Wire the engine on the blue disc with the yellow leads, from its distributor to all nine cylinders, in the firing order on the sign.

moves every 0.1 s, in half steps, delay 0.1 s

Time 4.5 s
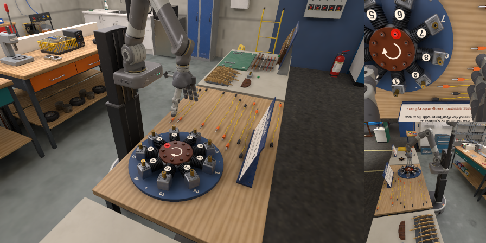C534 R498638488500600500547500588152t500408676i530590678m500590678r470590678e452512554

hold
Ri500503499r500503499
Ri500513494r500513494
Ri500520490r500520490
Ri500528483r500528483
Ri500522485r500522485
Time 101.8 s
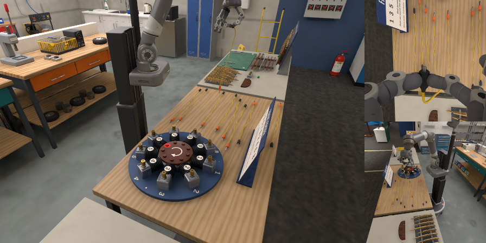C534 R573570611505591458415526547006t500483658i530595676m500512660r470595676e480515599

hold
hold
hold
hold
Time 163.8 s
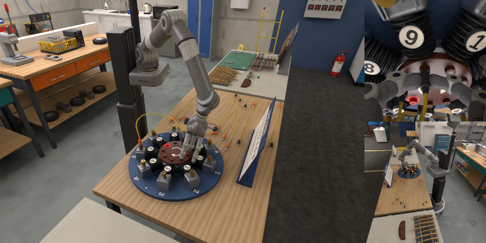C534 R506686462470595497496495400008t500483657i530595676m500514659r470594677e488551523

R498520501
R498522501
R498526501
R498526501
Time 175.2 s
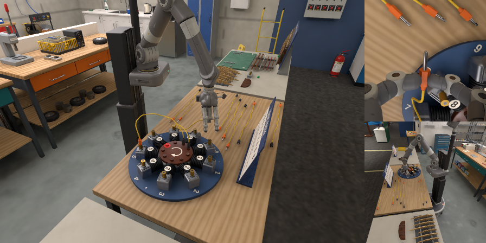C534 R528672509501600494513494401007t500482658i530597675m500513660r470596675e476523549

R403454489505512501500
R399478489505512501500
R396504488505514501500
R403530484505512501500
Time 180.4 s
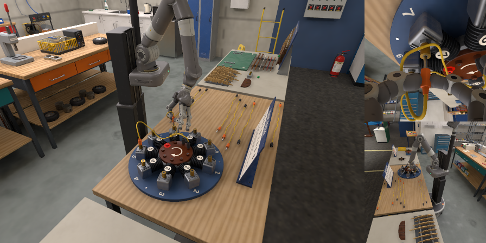C534 R484672502461583460567496426008t500484657i530596676m500515660r470595676e490524561

R500512500
R500512500
R500512500e505506488
R499516498e506508487
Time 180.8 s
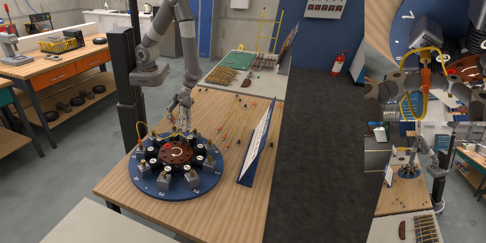C534 R484674502461583460567496426008t500484657i530596676m500515660r470595676e491525560

R499516498e509508492
R500514500e511508496
R500518500e513510495
R500520500e516514495
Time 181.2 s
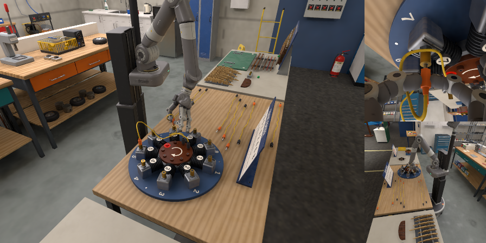C534 R484676502461583460567495426008t500484656i530596676m500515660r470595676e492527559

R500522500e518514494
R500520500e518514494
R500518500e517512493
R500520500e517512493
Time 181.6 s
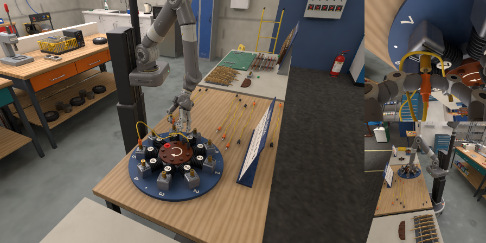C534 R484679502461583460567495426007t500484656i530596676m500515659r470595676e494528558

R500524500e519516493
R500524500e520518495
R500500500500500500500
hold
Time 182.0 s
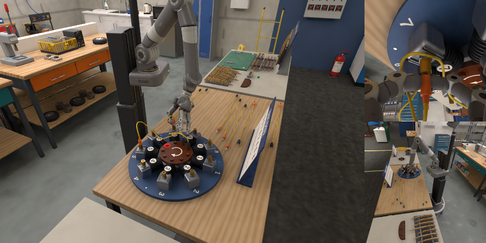C534 R484680502461583460567496426007t500485656i530596676m500515659r470595676e495529558

hold
hold
hold
hold
R500502500500498500500
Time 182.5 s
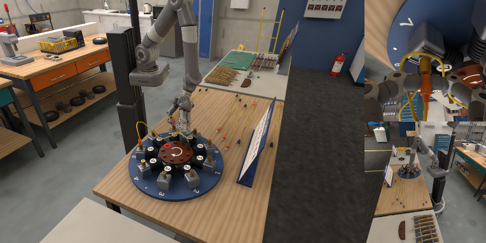C534 R484680502461583460567495426007t500484656i530596676m500515659r470595676e495529558

hold
R499502498502498499500i500499500m500462472r500499500
Rt500516491i500507497m500471481r500507496
Rt500503498i500517491m500489494r500519489
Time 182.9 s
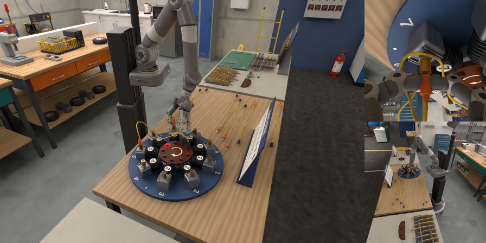C534 R484680502463584460568496427007t500484656i530597676m500515659r470596675e495529558

Rt500494501i500522486m500504500r500521488
Rt500493502i500520486m500507501r500517489
Rt500493502i500515488m500507501r500513490
Rr500509492
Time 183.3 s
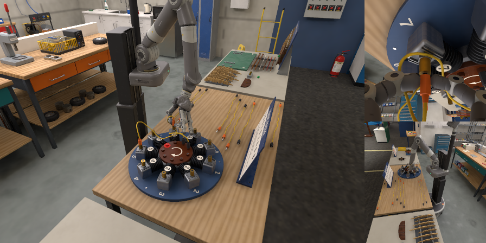C534 R484680502462584460568496427018t500479657i530622660m500520660r470618662e495529558

Rt500495502i500503497m500501500
Ri500502498
Rm500499500
Rt500499501r500501500
hold
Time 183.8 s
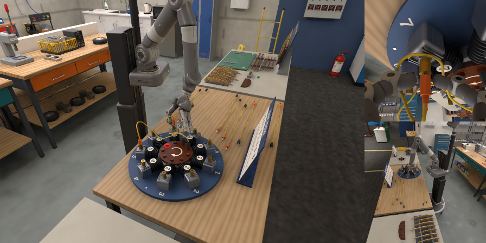C534 R484680502462584460568496427023t500475658i530623659m500521660r470624657e495529558

Rt500501500i500503497
hold
R498498501t500502500
R498494501
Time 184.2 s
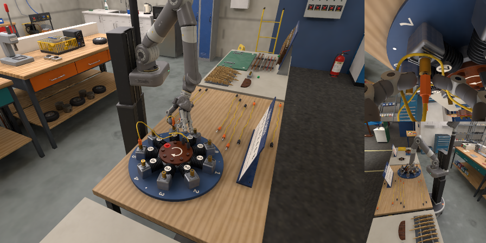C534 R484680502462584460568496427022t500476659i530622659m500521660r470625657e495529558

R500492500t500501499
R500490500t500501499
R500490500
hold
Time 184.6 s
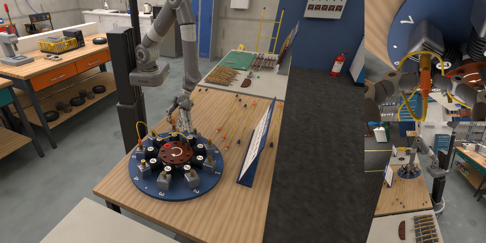C534 R484678502462584460568496427020t500477658i530622659m500521660r470625657e493527559

hold
R500500500t500504500i500502498m500496500
Rm500495500
Rt500504500m500495500
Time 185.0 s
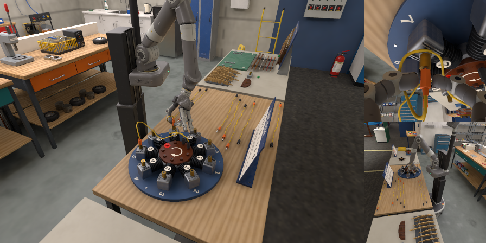C534 R484678502462584460568496427015t500480658i530621660m500518660r470625657e493527559

Rt500504500i500503497m500495500
Rm500500499
Rt500503498i500503497m500492496r500499501
Rt500513492i500500499m500477486r500496503
Rt500520486i500497503m500465475r500493506
Rt500523484i500494505m500463471r500492506
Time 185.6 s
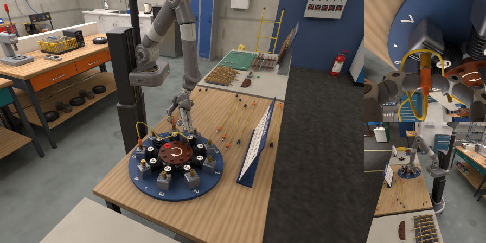C534 R484678502462584460568496427008t500483657i530618662m500515659r470622659e493527559

Ri500494505r500492506
Ri500493505r500492506
Rt500523484m500463471r500492505
Ri500496503r500492505
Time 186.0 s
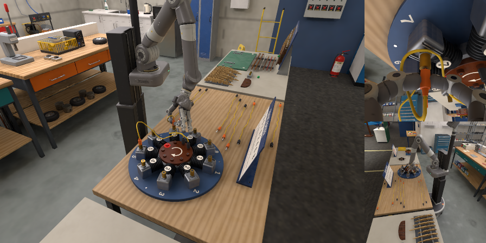C534 R484678502462584460568496427008t500483657i530611668m500514659r470613666e493527559

Ri500495503r500492505
Ri500496502r500492505
Rt500524484i500499501r500492505
R500504500i500497502r500493504
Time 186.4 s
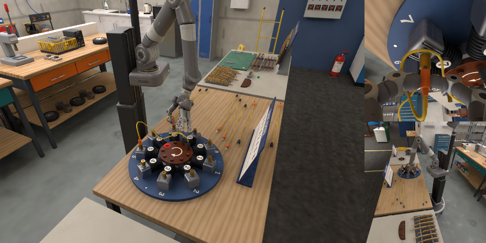C534 R484678502462584460568496427008t500483657i530606671m500514660r470603673e493527559

R500508500
R500514500i500499501
R500518500
R500520500
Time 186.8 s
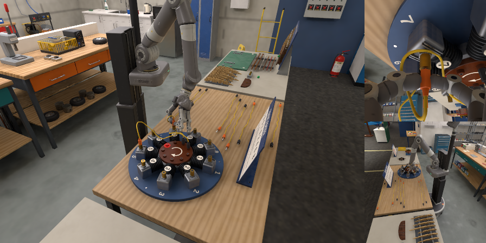C534 R484679502462584460568495427008t500484657i530605672m500515660r470598675e494528558

R500520500i500502498m500462471r500499500
R500524500
R500528500
R502502499500500500500t500523485i500496502r500498501
